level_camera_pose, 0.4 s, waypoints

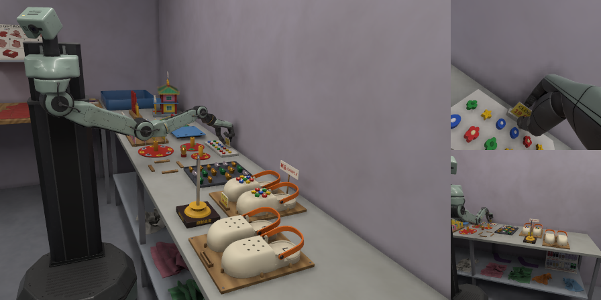R 33 614 1952, 25 96 12, 87 -28 40, 7, tips 20 38 149, 21 75 150, 8 53 90, -13 48 80. Base. Camera 667, 1 33 95, 100 -4 0
R508653738525596512587472540007t500500500i500500500m500500500r500500500 B500500500

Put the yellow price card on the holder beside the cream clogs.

R508653738525596512587472540000t500507500i501491500m500500499r500500501
